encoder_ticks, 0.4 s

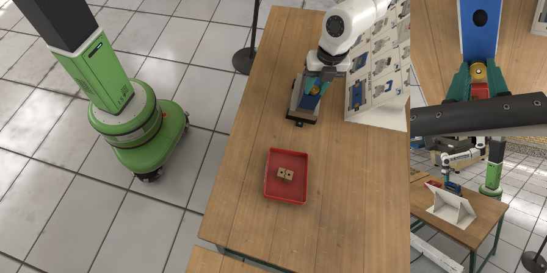R joints -47 77 99 78 -78 -79 38, 854 40 981, 0 0 -100, 94 33 0, 28. Torso joints 568. Base. Camera 811 -501 1561, -28 40 -87, 90 43 -8
1511,2919,3173,2939,1156,1150,2476,28,568,0,0,2048

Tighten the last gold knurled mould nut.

1518,2939,3201,2936,1131,1175,3118,0,568,0,0,2048
